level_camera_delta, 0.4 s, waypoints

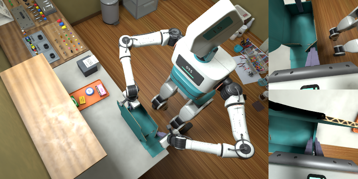R 31 1282 516, 0 100 0, -58 0 81, 8. L 219 1280 332, -29 87 41, 80 -1 59, 0. Base. Camera 2120, 4 89 46, 100 -4 0

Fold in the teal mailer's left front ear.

R501500500500498500492 L460499530505502494500
